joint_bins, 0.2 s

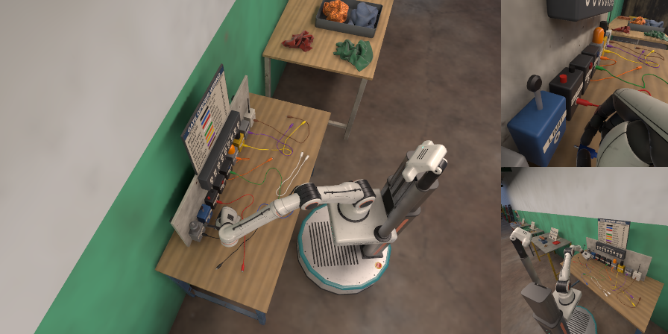R joints -16 52 66 -70 87 131, 799 16 38, 44 -14 -89, -38 -92 -4, 0, tips 23 50 155, 27 78 158, 9 64 89, -15 61 79, -31 59 72. Torso joints 466. Base. Camera 560 721 1819, 2 -50 -87, -100 5 -5

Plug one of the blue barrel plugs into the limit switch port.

127 121 148 137 107 152 0 127 128 128 128 128 128 128 128 128 128 128 128 128 128 128 128 128 128 128
